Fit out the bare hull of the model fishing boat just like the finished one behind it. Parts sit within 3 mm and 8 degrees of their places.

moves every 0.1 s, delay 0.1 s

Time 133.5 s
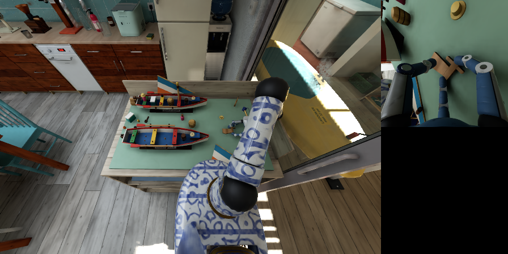C557 R568681362430571507571570493044t500474646i529513646m471513646e565575330 E500557

hold
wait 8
R499491500
R498479500
R495462499
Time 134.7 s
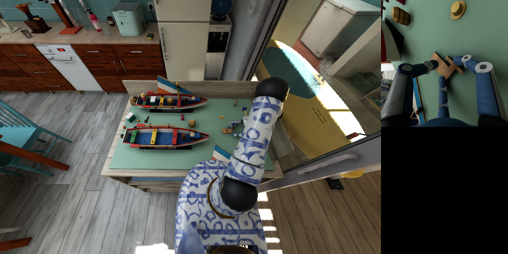C557 R567680362430571507571570493040t500477645i529512646m471512646e565574330 E500557

R490448498501498499500
R481443497508488497500
R473445496515476494500
R466454496520466493500
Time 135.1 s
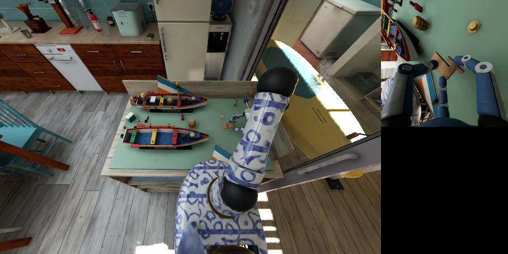C557 R563661361432573506573569501040t500477645i529512646m471512646e558559321 E500557

R461463495523460493500
R458473495523457494500
R458480495522456495500
R458487495521455497500
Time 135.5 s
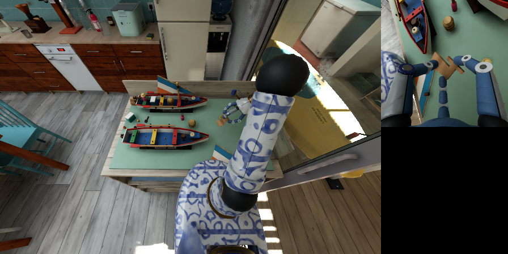C557 R547645359439579495562551560040t500477645i529512646m471512646e547546309 E500557

R459492495519454498500
R460495495518454500500
R461498495517454502500e484499498
R462499495515453504500
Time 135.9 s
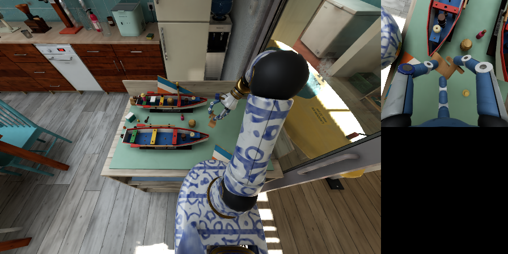C557 R530641356450585481507526596040t500477645i529512646m471512646e541542303 E500557

R462499496514453505500
R463500496512453507500
R463500496511453509500
R463500496509453511500
